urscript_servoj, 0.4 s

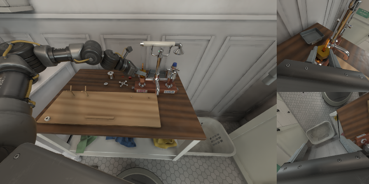R joints -27 147 43 96 -84 48 134, 471 -359 272, 0 0 -100, 0 100 0, 110. L joints 103 48 -100 112 -31 -7 -76, 622 140 133, 55 -64 -53, -76 -65 0, 36. Torso joints 576. Base. Head 16 44. Camera 128 23 456, 69 20 -70, 28 -96 0
servoj([-0.4655, 2.5624, 0.7550, 1.6751, -1.4597, 0.8401, 2.3342]) # right
rq_move(0) # right
servoj([1.7908, 0.8328, -1.7419, 1.9466, -0.5355, -0.1289, -1.3232]) # left
rq_move(172) # left
set_torso([0.576])
set_base([0.000, 0.000, 0.0000])
set_head([0.2786, 0.7711])

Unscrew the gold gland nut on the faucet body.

servoj([-0.4639, 2.5620, 0.7581, 1.6798, -1.4592, 0.8391, 2.3397]) # right
servoj([1.9556, 0.5194, -1.8235, 2.1242, -1.1259, -0.7297, -0.2493]) # left
rq_move(207) # left
set_base([0.000, 0.000, -0.0009])
